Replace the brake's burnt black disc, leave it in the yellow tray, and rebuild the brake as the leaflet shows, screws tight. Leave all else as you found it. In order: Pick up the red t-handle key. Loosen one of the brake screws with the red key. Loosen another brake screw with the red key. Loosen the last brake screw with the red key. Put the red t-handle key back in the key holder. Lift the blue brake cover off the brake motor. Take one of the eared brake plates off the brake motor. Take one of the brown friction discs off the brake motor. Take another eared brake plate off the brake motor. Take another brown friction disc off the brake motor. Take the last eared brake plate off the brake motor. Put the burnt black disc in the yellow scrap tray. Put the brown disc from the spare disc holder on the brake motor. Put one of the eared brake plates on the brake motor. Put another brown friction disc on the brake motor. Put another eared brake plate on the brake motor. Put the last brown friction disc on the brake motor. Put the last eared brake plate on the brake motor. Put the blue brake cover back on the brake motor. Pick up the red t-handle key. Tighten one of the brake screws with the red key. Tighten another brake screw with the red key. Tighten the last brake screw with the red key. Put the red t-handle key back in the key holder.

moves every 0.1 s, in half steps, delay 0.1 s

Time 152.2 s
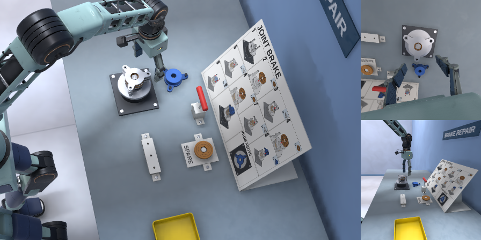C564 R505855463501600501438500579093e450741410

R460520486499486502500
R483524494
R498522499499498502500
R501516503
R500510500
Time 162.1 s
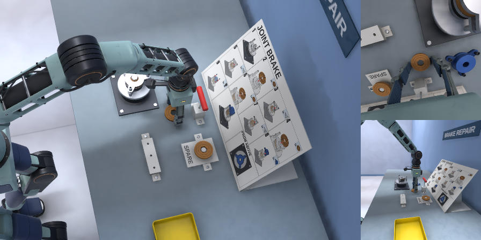C564 R530884441500600500474500597074e470760408

R500500500
hold
R500494500
R500482500
R500462500500498500500
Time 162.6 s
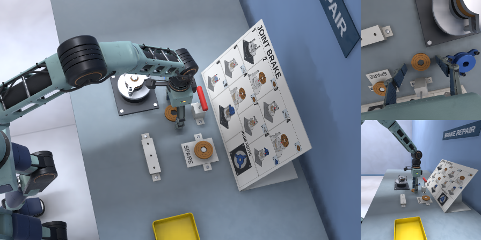C564 R530883441500600500474500597093e470759407

R500440500500494500500
R497422503500488500500
R492408506500480500500
R476408515500474500500
R452418528500468500500
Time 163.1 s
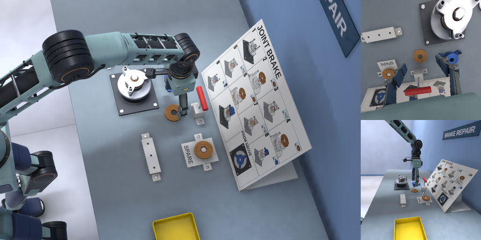C564 R529863441501600500463500593093e463751405

R432440537499468502500
R420460546499468502500
R412480549499470502500
R407496552499472502500
R417512547499476502500
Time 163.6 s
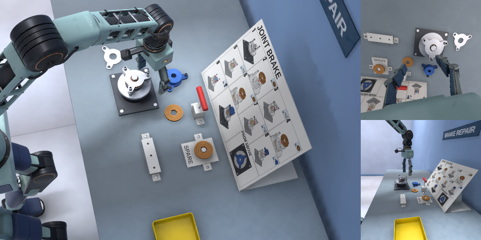C564 R508851453500600500437500578093e450739404

R436528537500484500500e492496510
R457538525500492500500
R483536511
R497532503
R501526498501500503500
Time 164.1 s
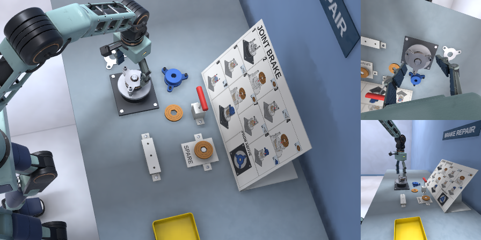C564 R496860460501600500430501571093e448739408

R501520498
R500514500
R499508502
hold
hold
